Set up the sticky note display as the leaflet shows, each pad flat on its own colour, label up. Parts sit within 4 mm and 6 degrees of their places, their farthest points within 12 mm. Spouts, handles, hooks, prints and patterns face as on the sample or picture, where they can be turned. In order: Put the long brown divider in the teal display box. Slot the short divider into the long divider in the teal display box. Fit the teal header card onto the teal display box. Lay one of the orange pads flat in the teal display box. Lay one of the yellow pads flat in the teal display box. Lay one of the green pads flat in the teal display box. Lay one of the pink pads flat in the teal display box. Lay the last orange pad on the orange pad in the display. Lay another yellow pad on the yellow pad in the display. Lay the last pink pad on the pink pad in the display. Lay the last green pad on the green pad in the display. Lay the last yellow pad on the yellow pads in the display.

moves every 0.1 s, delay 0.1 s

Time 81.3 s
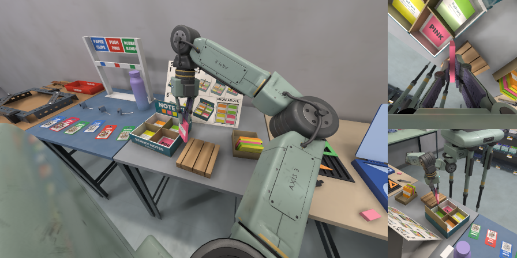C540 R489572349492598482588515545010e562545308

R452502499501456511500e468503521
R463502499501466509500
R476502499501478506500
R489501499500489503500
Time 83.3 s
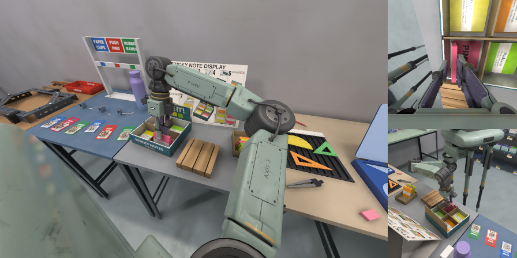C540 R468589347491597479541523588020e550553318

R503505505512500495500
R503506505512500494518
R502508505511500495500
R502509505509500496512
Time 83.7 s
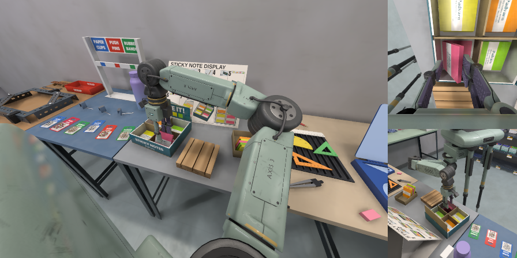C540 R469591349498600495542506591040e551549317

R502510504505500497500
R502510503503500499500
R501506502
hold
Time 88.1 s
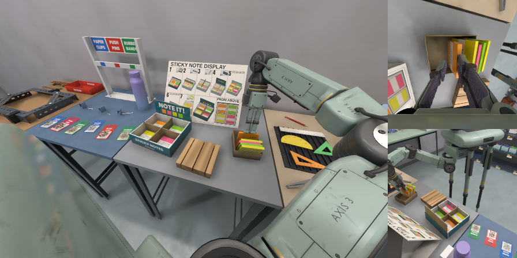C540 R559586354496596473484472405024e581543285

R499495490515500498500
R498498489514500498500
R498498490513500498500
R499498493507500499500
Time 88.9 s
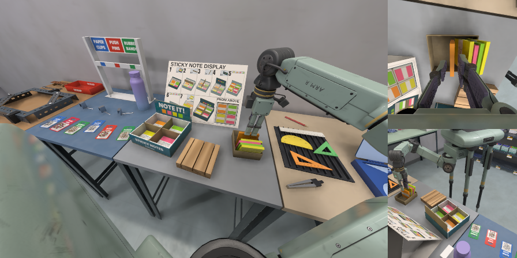C540 R558583349500600500483500401024e588539265

R500511500
R500518500
R500513500
hold
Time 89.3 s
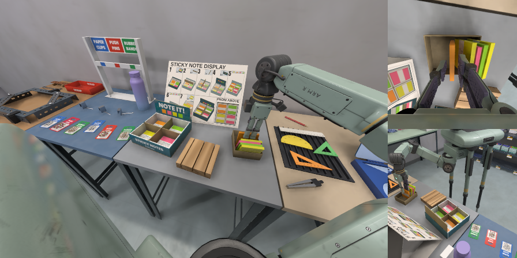C540 R558588349500600500483500401024e589541265

hold
R500500500500500500484
hold
hold
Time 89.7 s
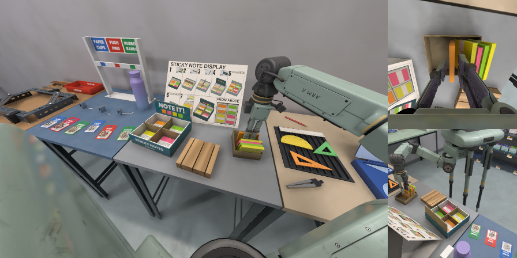C540 R558589349500600500483500401021e589541265

hold
hold
hold
R500500500500500500497
hold
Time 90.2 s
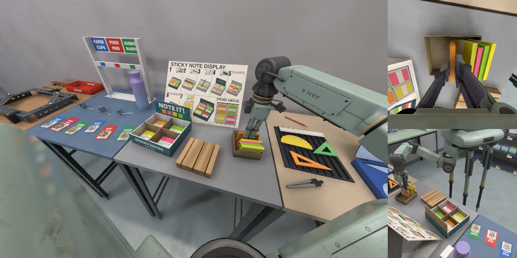C540 R558589349500600500483500401010e589541265

hold
hold
hold
R500491500
R500480500e497495502
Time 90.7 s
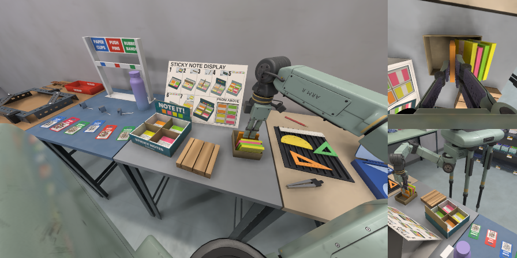C540 R558589349500600500483500401010e589541265

R500465500
R497457501500498500500
R484464505499488500500
R469476510498475501500
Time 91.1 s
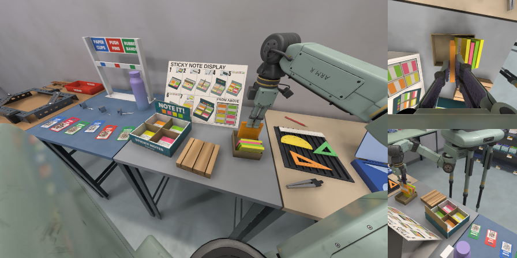C540 R557573349500600500486500401010e586537266

R454490515497464502500
R445498517497457503500
R442500518498453504500
R443500518498453504500e476514547
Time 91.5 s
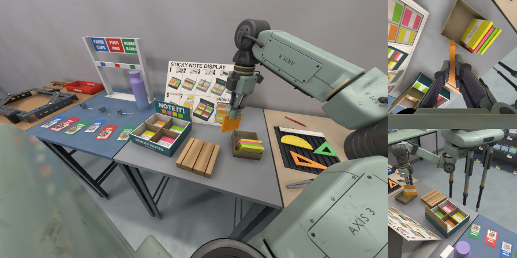C540 R539569355498600495534496406010e580536281

R442501518498454505500
R442501518499454506500
R443501517499454506500
R442500517499454507500
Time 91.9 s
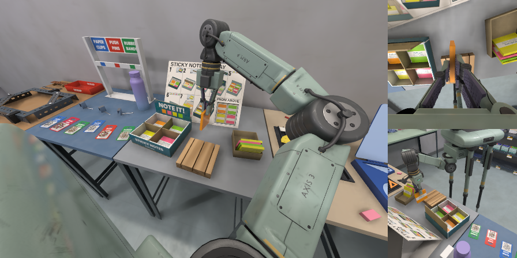C540 R511569364495599489591500460010e567542302

R442501518500454508500
R443501518500455508500e451504529
R442500517500454509500e446498524
R442500518501454510500e443496519
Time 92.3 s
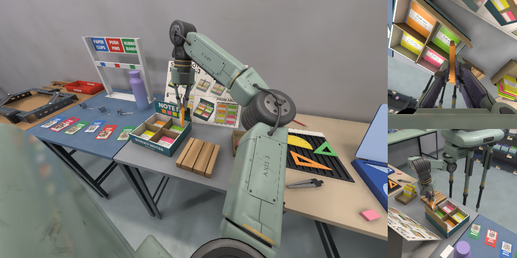C540 R488569370493598484598510519010e546545317

R443500518501455511500e440496514
R446501517502457511500e438495510
R456507514502466509500e450500505
R471513509502477506500
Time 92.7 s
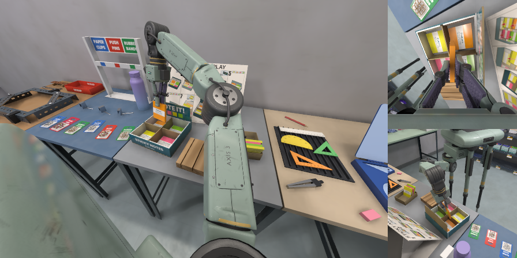C540 R461569379490597478555524580010e519544324

R487510506501488503500
R497503503
hold
hold
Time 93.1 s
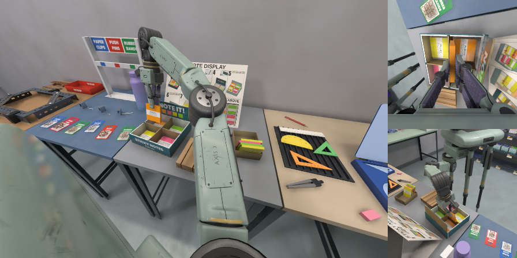C540 R455573381490597477541525588010e509546325

hold
R500505499
R499512498
R499522497
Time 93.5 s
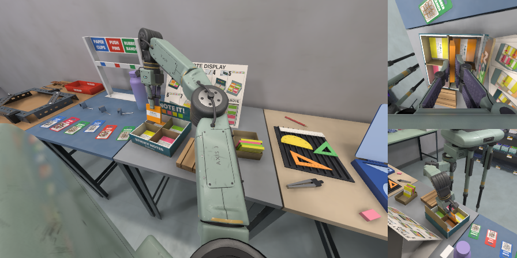C540 R455574380490597478541524588010e510546325

R499529497500500501500
R499525497
R499517497500500500505
R499508499
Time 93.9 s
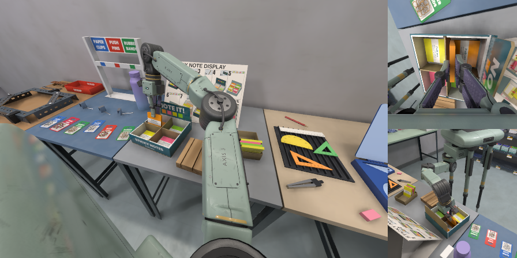C540 R454585379490597478541525588010e517551327

R500502500
R500500500
R500500500501500500507
R501502502505500498500
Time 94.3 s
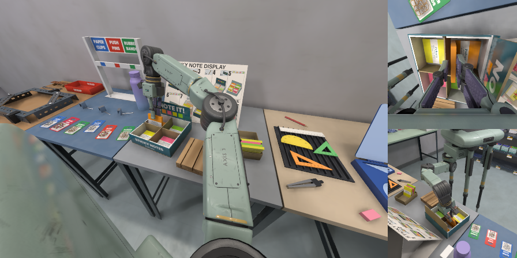C540 R454586379490597478541524588015e518552327

R502503504510500495515
R502504505512500494500
R502506505512500495517
R502508505511500496500
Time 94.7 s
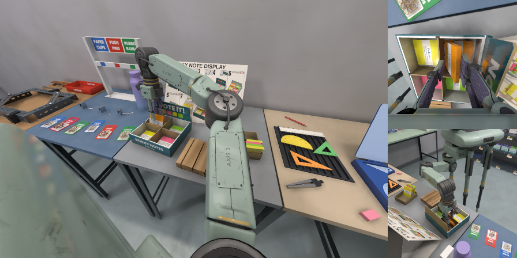C540 R455588381497600492542508590035e521549326

R502508505509500496511
R502508504506500497500
R502508503503500499500
R501505502501500500500
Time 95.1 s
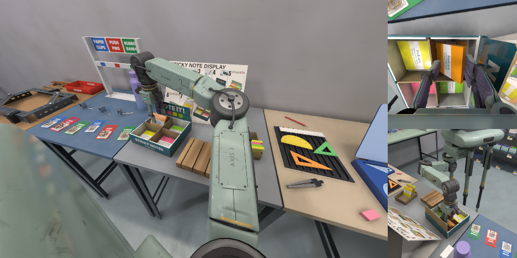C540 R456592382502600504542496591049e524548325

hold
R500500500
hold
R500499500
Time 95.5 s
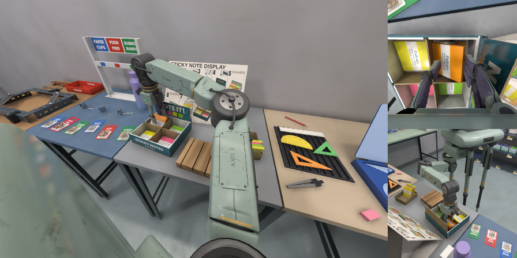C540 R456592383502600505542495591049e525548325

R500492500
R503485498500503500475
R520483488499518501500
R539485478498535502500
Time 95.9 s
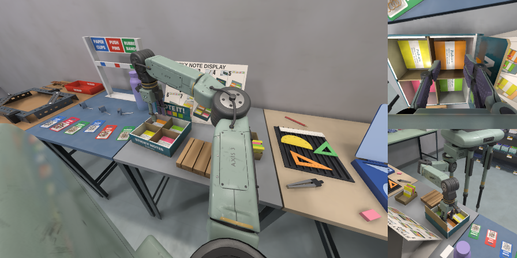C540 R458588382502600504547495588047e525547325

R548485474497543502500
R549485472497545501500
R550484471496546500500e546492475
R550485472496545500500e542495475
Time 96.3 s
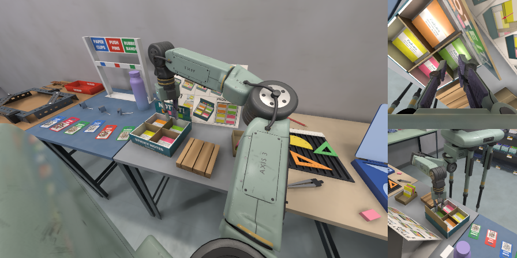C540 R478582370501600500591499542024e544540316

R552488474496546500500e541495471
R553489475496546499500e538498471
R554490478495546498500e534496469
R555493481495546497500e530490464
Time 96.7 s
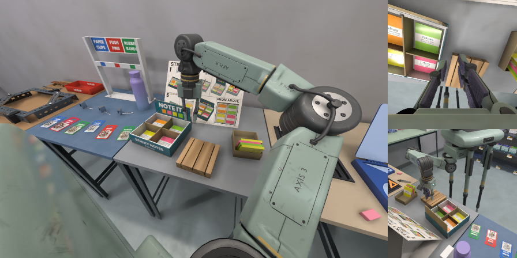C540 R500576359499600495597499476024e562538303

R557495483495546497500e529498468
R556497486495545497500e526503471
R558500488495546496500e521497468
R558500488495545495500e515491467
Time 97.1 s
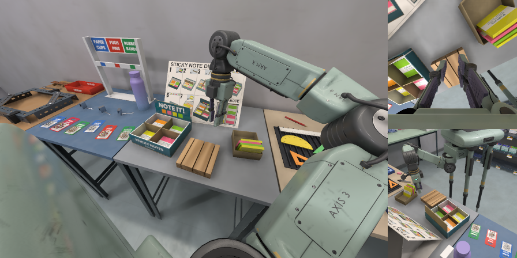C540 R525574352498599489559492419024e575537289

R557500488495544494500e515499473
R555500489495542494500e514503478
R542501493496532495500e508500484
R527500495498521496500e503497489
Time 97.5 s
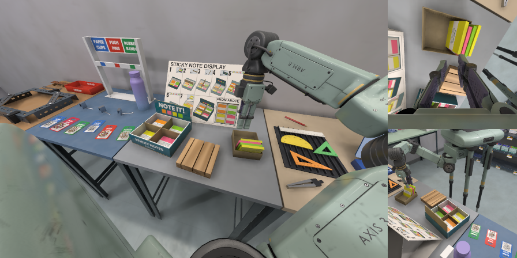C540 R549574347496599484498484401024e582536276

R513500497499511497500
R504500499
hold
hold
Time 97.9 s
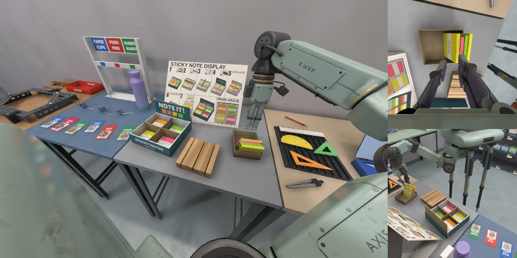C540 R554574346497598483483482403024e583535273

R502505499498500500500
R504512498495500501500
R507521497492500502500
R508526495490500502500
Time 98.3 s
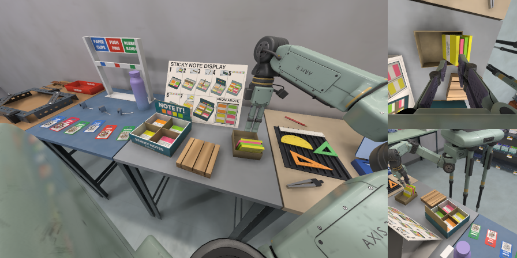C540 R556578346496597478483477404024e583536274

R507522495491500501500
R505515496493500501500
R502509499
R501506501
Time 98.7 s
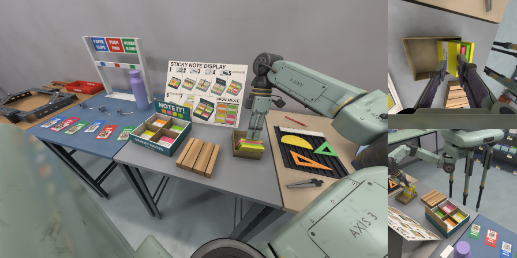C540 R558586344494594466484466408024e584541278

R501502507
R502499513
R503500517
R503501516502500500500
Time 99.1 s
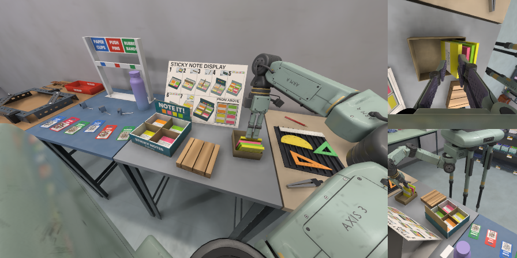C540 R559586348494594466484465408025e583542281

R502497510508500498500
R500492503515500497500
R499492495516500497500
R499495490515500498500
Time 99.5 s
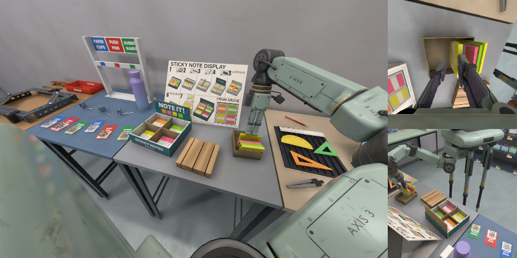C540 R560584351497598480483479404024e583540279

R499498489514500498500e513499466
R498498489512500498500e513506472
R498498494508500499500e509507484
hold
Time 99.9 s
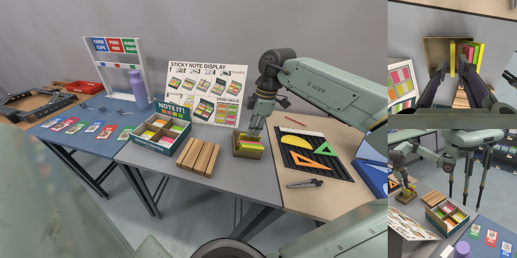C540 R559583346500600499483499402024e589540265

hold
hold
hold
hold
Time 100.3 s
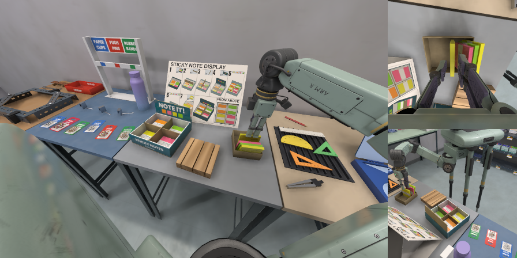C540 R559583346500600500483500402024e590541263

R501511500
R501519499500500500483
R500514499
hold
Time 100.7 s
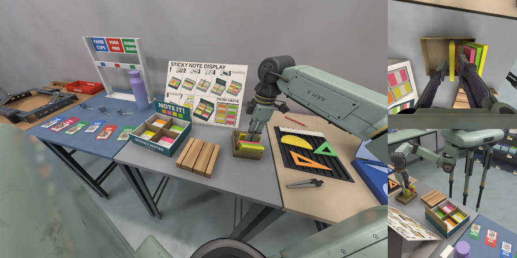C540 R559588346500600500483500402022e591543263

hold
hold
hold
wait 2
R500492500
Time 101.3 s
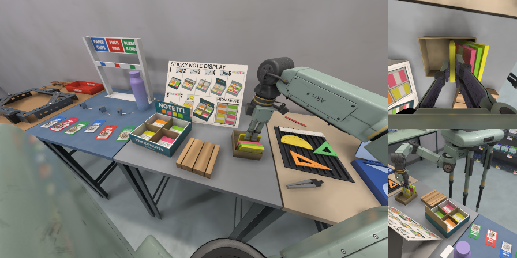C540 R559589346500600500483500402010e591543263

R500482500
R500467500
R498458501500498500500
R487464502499490500500
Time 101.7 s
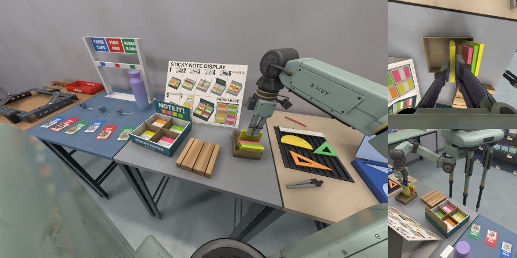C540 R559581346500600500483500402010e589539263

R473475503498481501500
R458489506497470502500e491503529
R447498507497462502500e490509536
R442502507498458503500
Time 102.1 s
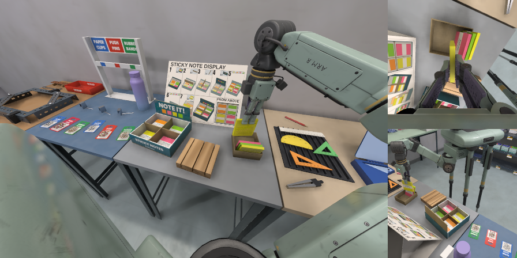C540 R548569347499600498510498401010e585536271

R443503507498458504500
R441503507498457504500
R441502507498458505500
R444502507498459506500
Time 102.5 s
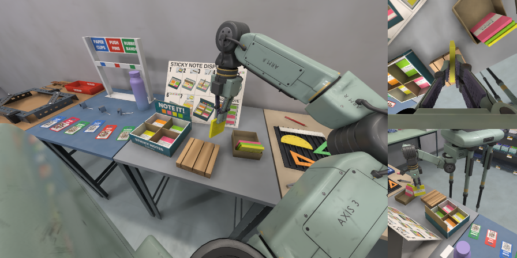C540 R522570350497600493569497428010e577540289

R442502507499458506500
R441503507499458507500
R441502507499458507500e462505533
R442502507500458508500e460503529
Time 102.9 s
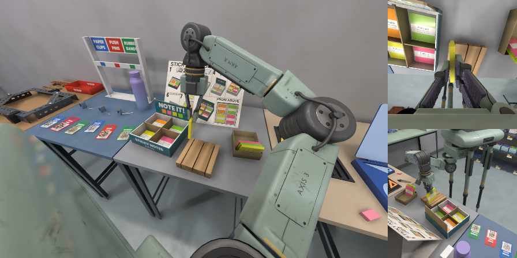C540 R497571353495599487598503482010e563544306

R444502507501459508500
R443502507500459509500e455508526
R442502507500459509500e453501520
R444502507501460510500e452502517
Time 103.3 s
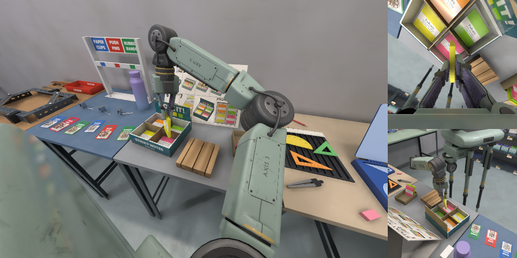C540 R471572356492598482588515545010e543547319

R445502506502461510500
R460503505501471508500
R474501504501481506500
R487500503501491503500
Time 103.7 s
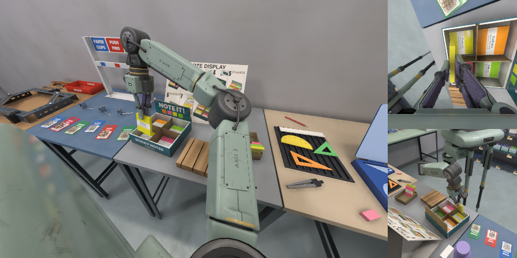C540 R449573359491597478549524584010e523549326

hold
hold
hold
R500505499
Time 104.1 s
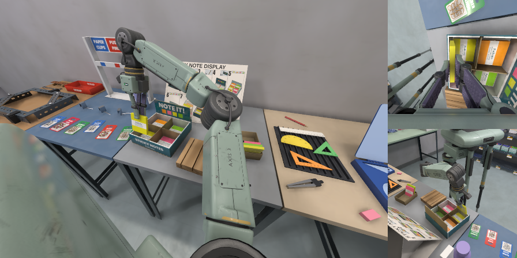C540 R445573360490597478541525588010e519549326

R500512498e508500499
R500522497e512501499
R499528496e511507501
R498525496e508510502
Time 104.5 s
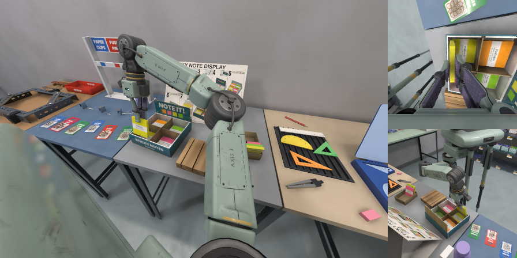C540 R445578359490597478541524588010e522550326

R499517497500499500504
R500508498
hold
hold
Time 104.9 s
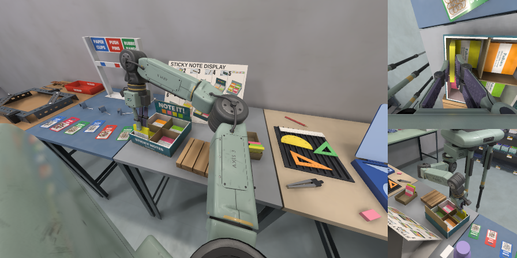C540 R445586357490597478541524588013e525553327

R500500501501500500508
R501501503505500498500
R502503505510500496516
R502505505512500495500
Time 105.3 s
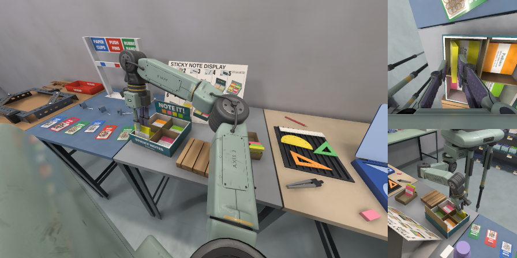C540 R445586358491597479541523589020e525552327

R502506504512500494517
R502507504511500495500
R502508504509500496512
R502509504506500498500
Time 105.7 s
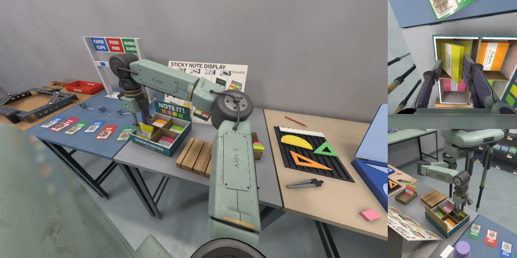C540 R446589360499600499542502591042e527548325

R502509504503500499500
R501505502501500499500
hold
hold
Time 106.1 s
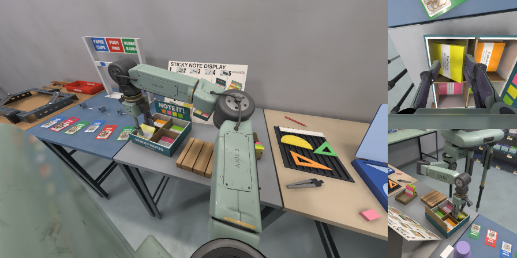C540 R446592361502600504542495591050e527548325

hold
R500493500
R504486500500504500474
R524486496499519501500
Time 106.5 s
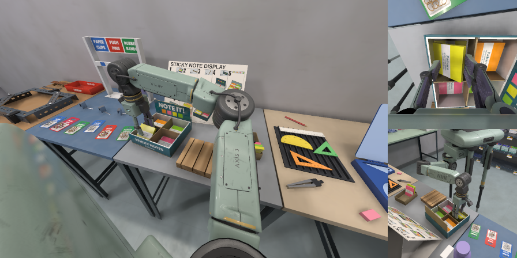C540 R446591361502600504542495591050e527548325

R547490492498535502500
R559492491497544502500
R560492491497545502500
R560492490497546501500
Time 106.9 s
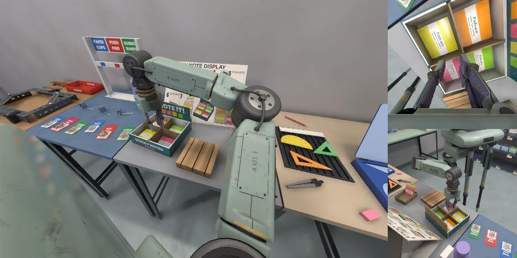C540 R460587359501600502571497570030e542543319

R560493490496546500500e543491469
R559493490496545499500e540502473
R560492490496546498500e538502471
R560492490495545498500e533494466
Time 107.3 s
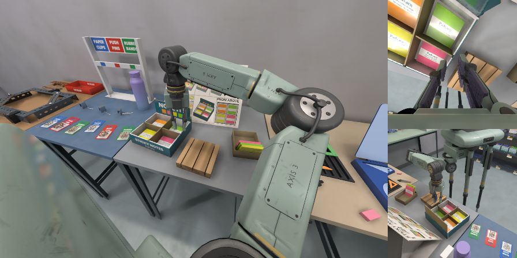C540 R489583354500600497600500500024e562541305

R560492490495545497500
R559493490496545497500e526497467
R559493491496545496500e524501469
R559493491495544496500e518495468
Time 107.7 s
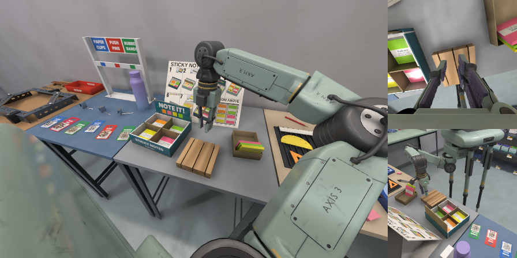C540 R515579350498600491577496436024e575539290

R560492490495545495500
R558492490495544494500e510491470
R557493491495542494500e511500477
R544495493496532495500e508501484
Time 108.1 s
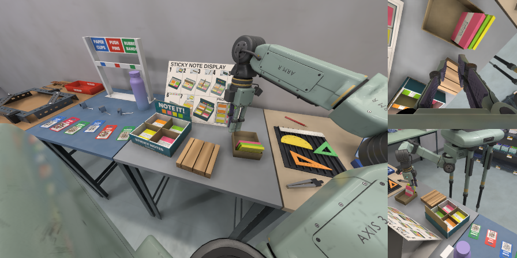C540 R538577346497599486528488405024e582536276

R528497495498521496500e503497490
R513498498499511497500
hold
hold
